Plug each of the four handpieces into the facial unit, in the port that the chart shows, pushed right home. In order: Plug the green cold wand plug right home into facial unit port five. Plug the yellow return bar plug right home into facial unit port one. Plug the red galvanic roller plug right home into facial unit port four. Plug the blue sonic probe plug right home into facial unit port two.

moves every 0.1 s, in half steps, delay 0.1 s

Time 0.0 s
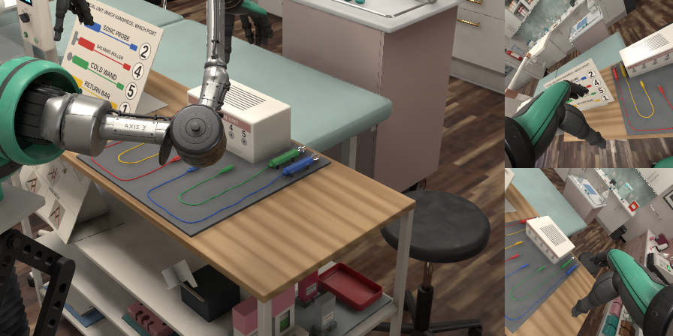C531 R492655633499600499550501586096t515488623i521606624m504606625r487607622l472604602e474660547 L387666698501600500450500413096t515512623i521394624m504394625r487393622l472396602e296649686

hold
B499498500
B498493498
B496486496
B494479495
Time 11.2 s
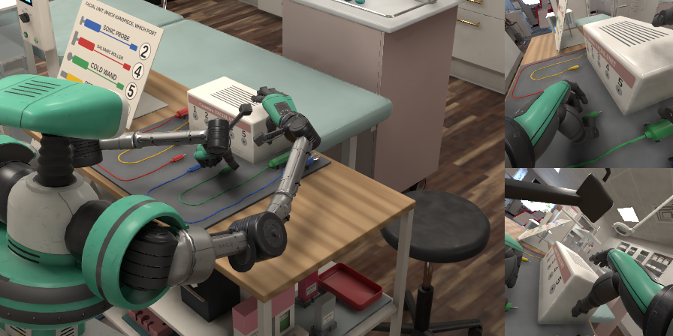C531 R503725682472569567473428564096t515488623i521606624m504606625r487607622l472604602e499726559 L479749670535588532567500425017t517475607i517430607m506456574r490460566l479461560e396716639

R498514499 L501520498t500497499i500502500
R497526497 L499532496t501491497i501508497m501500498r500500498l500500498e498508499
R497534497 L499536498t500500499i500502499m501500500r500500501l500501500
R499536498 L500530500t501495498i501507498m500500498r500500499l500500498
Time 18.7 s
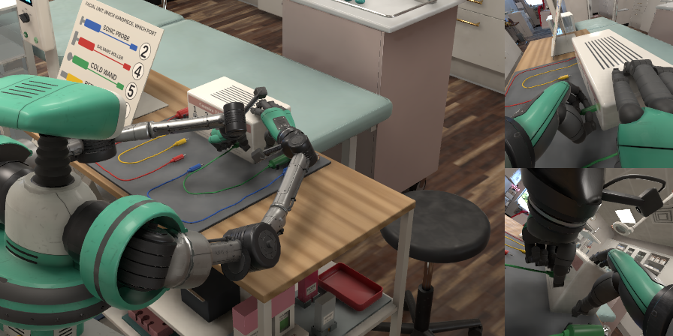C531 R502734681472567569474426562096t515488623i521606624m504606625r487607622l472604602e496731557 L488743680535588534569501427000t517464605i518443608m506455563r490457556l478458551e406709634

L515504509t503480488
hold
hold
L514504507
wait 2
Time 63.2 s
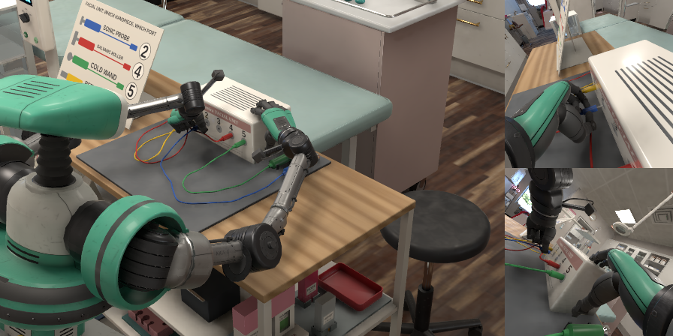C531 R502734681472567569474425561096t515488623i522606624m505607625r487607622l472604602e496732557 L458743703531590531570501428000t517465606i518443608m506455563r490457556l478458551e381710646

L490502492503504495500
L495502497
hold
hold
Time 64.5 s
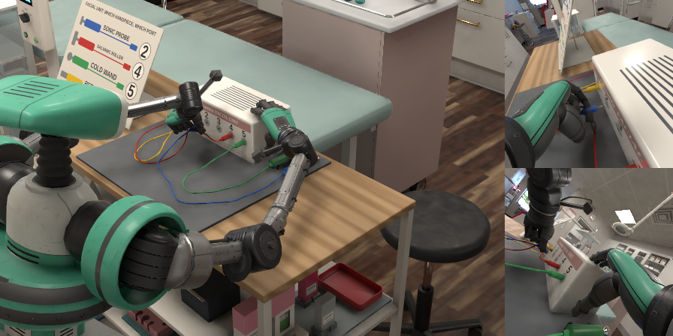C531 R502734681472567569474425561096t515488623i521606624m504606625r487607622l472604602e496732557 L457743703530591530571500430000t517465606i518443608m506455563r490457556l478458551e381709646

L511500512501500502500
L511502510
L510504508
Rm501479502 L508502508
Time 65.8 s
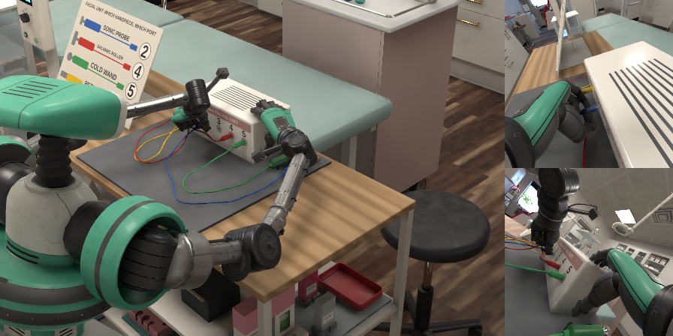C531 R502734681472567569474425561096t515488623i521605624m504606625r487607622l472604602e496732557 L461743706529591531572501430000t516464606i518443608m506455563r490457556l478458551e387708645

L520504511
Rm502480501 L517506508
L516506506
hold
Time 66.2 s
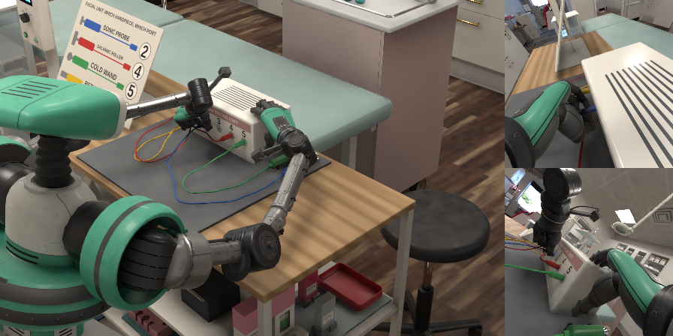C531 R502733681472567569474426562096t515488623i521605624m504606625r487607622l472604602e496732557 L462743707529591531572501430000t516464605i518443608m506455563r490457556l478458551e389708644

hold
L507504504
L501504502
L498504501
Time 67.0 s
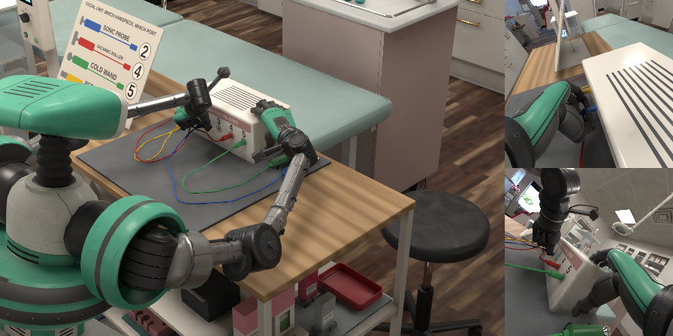C531 R502734681472567569474425561096t515488623i522606624m505606625r487607622l472604602e496732557 L461743707529591531571501430000t517464606i519443608m506455564r490458557l478459551e387708645

Lt501506501i499493500m500499507r500501505l501501505
Lt501506502i499493501m500500502
Lt500504501i499497501m500500502r500500502l500500502
Rm501480501 L502502501t500501500m500501503
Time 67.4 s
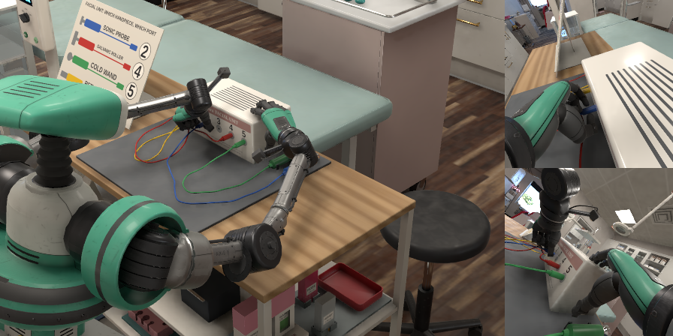C531 R502734681472567569474425561096t515488623i522606624m505607625r487607622l472604602e496732557 L461743707529591531571501430009t518470607i518436608m506456571r490459563l479460557e387708644

Lt500499499i500501500r500500502l500500502
R500528500 L502500501r500500502
R500522500 L501494502r500501501
R500512500m501480501 L498484501r500501501l501501501
R501494498 L493468496
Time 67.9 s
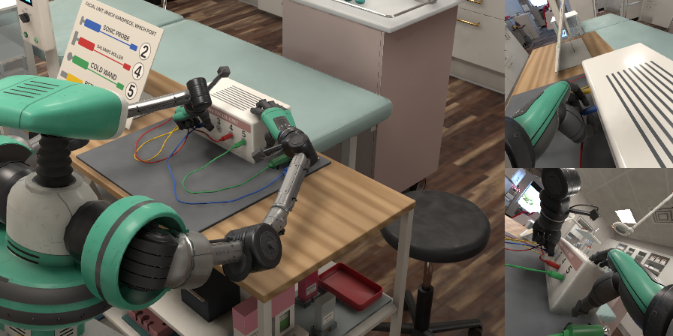C531 R502733681472567569474426562096t515488623i521605624m504606625r487607622l472604602e496732557 L461742707529591531571501430008t518470606i518436608m506457574r490459566l478460559e387708645

R504476493i500487503 L485454490t499503500i499497500e479480508
R514458474m500487501 L464446481t499506501i499495500e458478513
R526444456i499496500m500494500 L445444471e440482516
R532440442i500509498m499510500 L431444464t500503500e430488516
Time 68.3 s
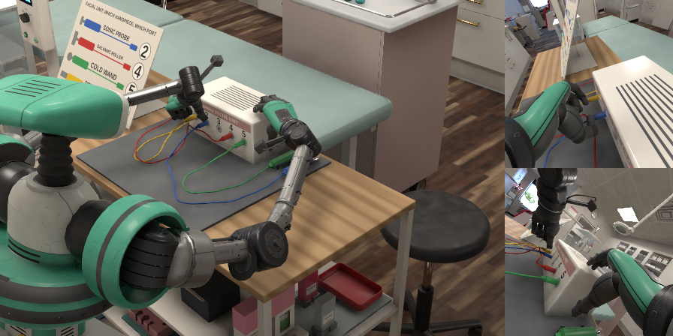C531 R504727678473569567473428564088t515488623i521592628m505588627r487607622l472604602e499730556 L456732704529591531571501430014t517474607i517432608m506457574r490460566l479461560e383704646

R535446437i500513497m499516499 L426448462e429490513
R532458442i500511497m499515499 L433458466e436490507
R527464452i500506498 L443464474498500501500
R519476464 L458474480
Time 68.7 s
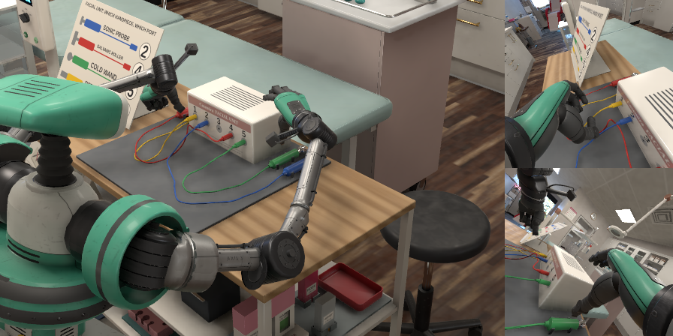C531 R511716665473569567473428564096t515488623i521604625m504604626r487607622l472604602e507729546 L442721697529590531571501430016t517475606i517431608m506457574r490460566l479461560e368702649

R514484476 L472482487
R507490488 L486492493
hold
hold
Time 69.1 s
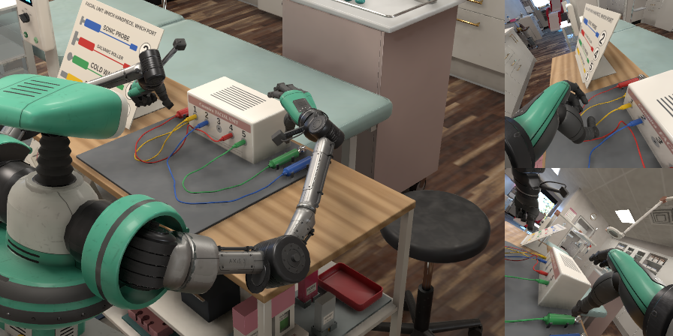C531 R514712661473569567473428564096t515488623i521606624m504606626r487607622l472604602e509728543 L436718694529591531571501430016t517475606i517431608m506457574r490460566l479461560e362701649

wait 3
L498498499
L497498497
hold
hold
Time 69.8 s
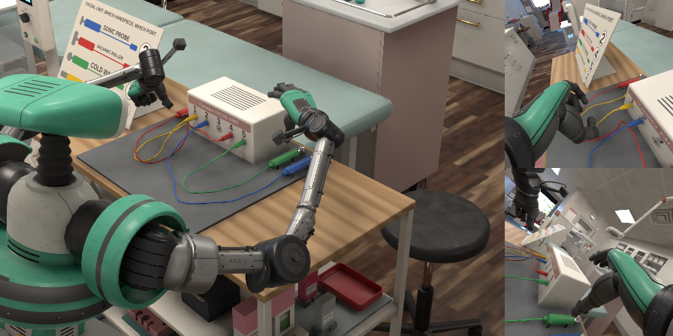C531 R514712661472569567473428564096t515488623i521606624m504606626r487607622l472604602e509728543 L436718694529591530571501430016t517475606i517431608m506457574r490460566l479461560e362701649

L498500501
hold
hold
hold
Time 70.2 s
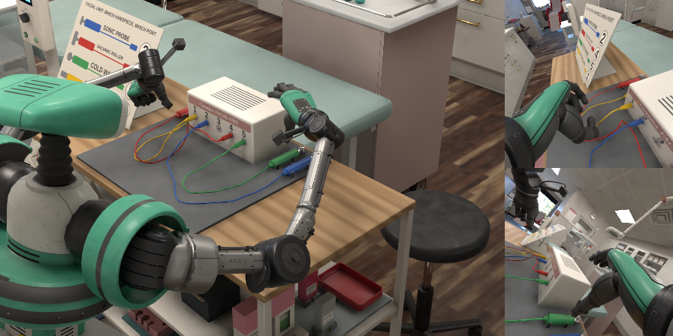C531 R514712661472569567473428564096t515488623i521606624m504606626r487607622l472604602e509728543 L436718694529591530571501430016t517475606i517431608m506457574r490460566l479461560e362701649

hold
hold
hold
hold
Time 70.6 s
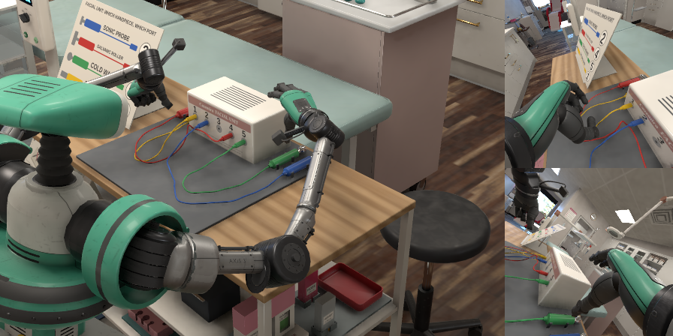C531 R514712661472569567473428564096t515488623i521606624m504606626r487607622l472604602e509728543 L436718694529591530571501430016t517475606i517431608m506457574r490460566l479461560e362701649

hold
hold
hold
hold
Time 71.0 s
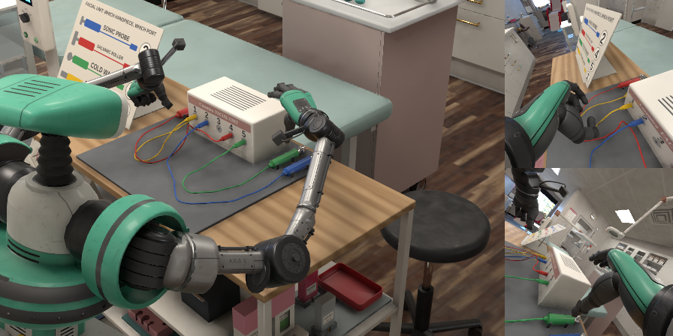C531 R514712661472569567473428564096t515488623i521606624m504606626r487607622l472604602e509728543 L436718694529591530571501430016t517475606i517431608m506457574r490460566l479461560e362701649

done
